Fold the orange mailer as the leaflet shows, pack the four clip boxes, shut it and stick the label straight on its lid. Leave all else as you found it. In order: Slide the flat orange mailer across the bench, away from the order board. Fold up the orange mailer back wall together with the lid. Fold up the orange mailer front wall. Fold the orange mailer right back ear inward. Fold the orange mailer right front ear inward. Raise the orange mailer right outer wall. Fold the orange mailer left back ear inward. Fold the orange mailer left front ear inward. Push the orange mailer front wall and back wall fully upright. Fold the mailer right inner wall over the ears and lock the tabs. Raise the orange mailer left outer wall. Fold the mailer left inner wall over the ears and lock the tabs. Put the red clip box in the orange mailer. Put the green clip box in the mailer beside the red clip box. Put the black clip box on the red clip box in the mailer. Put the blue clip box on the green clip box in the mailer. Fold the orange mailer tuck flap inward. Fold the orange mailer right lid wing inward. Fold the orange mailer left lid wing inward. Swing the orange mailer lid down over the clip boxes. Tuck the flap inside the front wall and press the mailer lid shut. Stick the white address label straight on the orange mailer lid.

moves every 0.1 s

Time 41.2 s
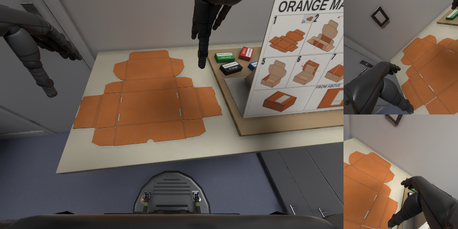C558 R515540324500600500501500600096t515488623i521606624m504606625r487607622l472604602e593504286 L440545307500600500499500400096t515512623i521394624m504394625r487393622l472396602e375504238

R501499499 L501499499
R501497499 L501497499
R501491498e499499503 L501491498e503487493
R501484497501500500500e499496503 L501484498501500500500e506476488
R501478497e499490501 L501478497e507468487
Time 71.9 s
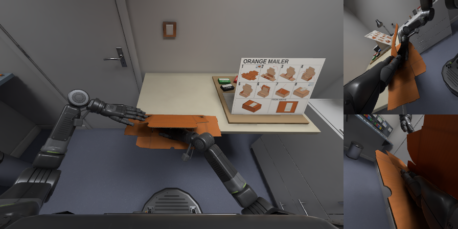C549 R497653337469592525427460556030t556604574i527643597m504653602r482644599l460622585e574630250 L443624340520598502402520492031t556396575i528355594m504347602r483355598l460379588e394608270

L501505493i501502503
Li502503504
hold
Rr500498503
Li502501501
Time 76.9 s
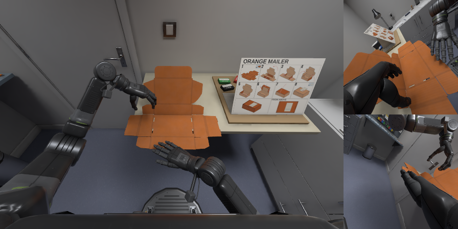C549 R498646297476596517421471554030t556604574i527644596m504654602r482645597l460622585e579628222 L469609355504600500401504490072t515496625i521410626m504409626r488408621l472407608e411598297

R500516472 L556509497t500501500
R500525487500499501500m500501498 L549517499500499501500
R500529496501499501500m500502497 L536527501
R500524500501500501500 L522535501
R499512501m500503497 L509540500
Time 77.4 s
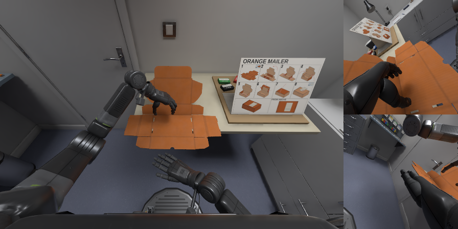C549 R498657289475595517420470552029t556604574i527644596m504651605r482645597l460622585e582624214 L490620355500600500401500488073t515497625i521409625m504409626r488408621l472407608e423602299

L501539500
Rm500503496 L499535500
L499529500
R500500500m500500499 L500522500
Rm500499501 L500514500
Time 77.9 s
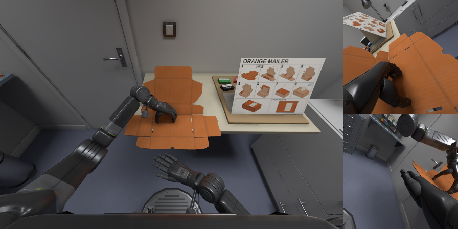C549 R498658290475595517421469553030t556604574i527644596m504654601r482645597l460622585e583624214 L491636355501600501401501488073t515498624i521410625m505411625r488408621l472407608e424607294

hold
L498509500m499498501
Lt500498500m499497501
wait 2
Lm499496501
R500500503
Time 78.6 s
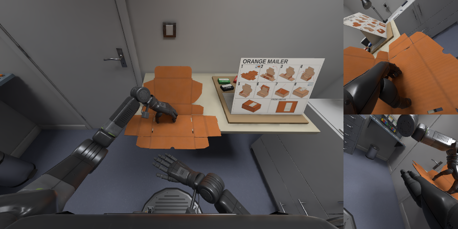C549 R498658290475595517421469552030t556604574i527644596m504653602r482645597l460622585e583624214 L491636355501600501401501489073t515498624i521409625m504411625r488408621l472407608e424607295

R500500504 Lt500497500
Lm499496501
Li501500500m499495501
hold
Lt500497501
R500500509
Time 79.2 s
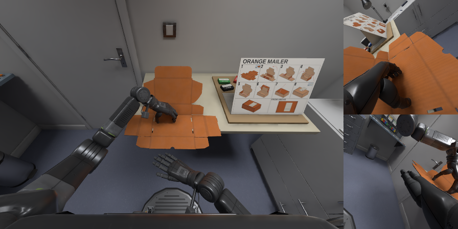C549 R498658290475595517421469552030t556604574i527644596m504653602r482645597l460622585e583625215 L491636355501600501401501489073t515498624i521409625m504410625r488408621l472407608e424607295

R501500520 Lt500497501
R501497526500499500500e497506522 Lm499495502
R501492525 Li499501500
R501486521
R501480517l499501499 Lt500497500m499494501
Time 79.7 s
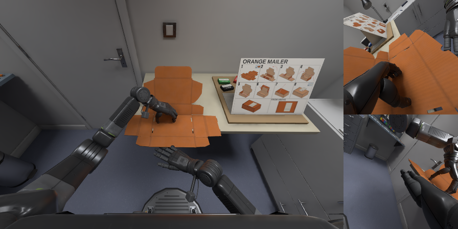C549 R499656301475595517420470552030t556604574i527644596m504653602r482645597l461621587e582627225 L491636355501600501401501489073t515497625i521410625m504410625r488408621l472407608e424607295

R500475514499500499500l499502498
R500472513499500498500l498502497
R500471513498500496500 Lm500494501
R501471515497500495500
R501472517496500493500
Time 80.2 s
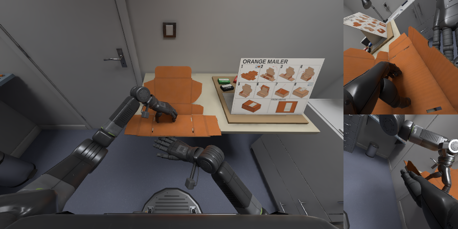C549 R499642307481597512418478553030t556604574i527644596m504653602r482645597l462618590e578629236 L491636356500600502401500488072t514496624i521410625m504409625r488408621l472407608e424607295

R501473520495500492500l497506493
R501474523494500490500l496507492
R502477525494500489500l495507491 Lt502499500m501495501
R501482526492501487500l495506493e487488559
R501486527491501486500l495503496e492480563 Lt502500500
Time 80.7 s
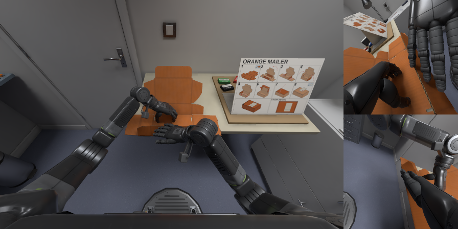C549 R500632316498600502416497554030t556604574i527644596m504653602r484644598l459626581e570628262 L491636356501600502401501488072t514496624i521410625m503408625r488408621l472407608e424607295

R501492527491501486500l499499502e496477558 Lm501496501
R500498526493501489500l502497504e498477545
R500501519495501492500r495503497e499483530 Lt502501501
R501501510
Rr491503497l501499501 Lm501496501
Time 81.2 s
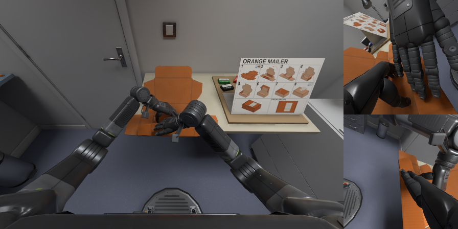C549 R501630325514599492416516552030t556604574i527644596m504653602r489644598l460623584e569618282 L491636356500600502401501488072t514496625i521410625m504408625r488408621l472407608e424607295

R501503503r490502497
Rr489501498 Lt503502500m501497501
Rr492501498 Lt501498500i500502500m500501500
R501502502r491501498 Lt501493500i500504500m500502500
R501503492502502504500r490501499 Lt501490500i500505500m500504500
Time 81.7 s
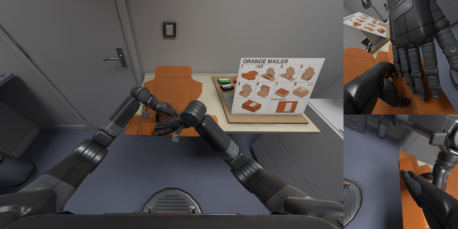C549 R501630325513599492416515552030t556604574i527644596m504653602r485646596l460623585e569618282 L491636355500600502401500488072t514496625i521412625m504408625r488408621l472407608e424607295

R502503479506502511500 Lt501492500i500503500
R502508470509502515500r491499500 Lt501494500i500501500m500503500
R502514469509501516500r495498501 Lt501496500i500499500
R508518470508497514500 Lt501497500
R517518472506493511500r497497503 Li500498500m500502500
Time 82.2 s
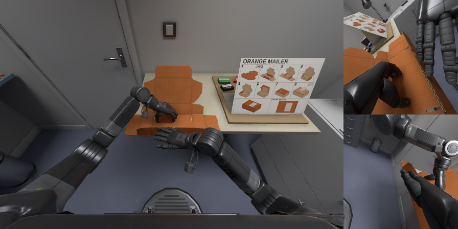C549 R502635311488599509415485550030t556604574i527644596m504653602r476650590l460623585e583625258 L491636355500600501401501488071t514496624i520413625m504408625r488408621l472407608e424607295

R529512477502488506500r499494507 Lt501498500
R541505482499485501500r500493509
R548498491498485498500r505494507 Lt501499501
R551492496498487496500r507500501
R552489502498489494500
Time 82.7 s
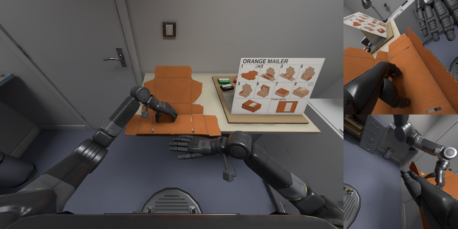C549 R521635304485599506406484530030t556604574i527644596m504653602r479643598l461623585e609611249 L491636355500600501401500488071t514497624i520413625m504409625r488408621l472407608e424607295

R553487504497491493500e535462501 Lt501499500i501497500
R552487506497492492500
R552487506498492492500r501500500
R552487508498493492500
R552486508497495492500
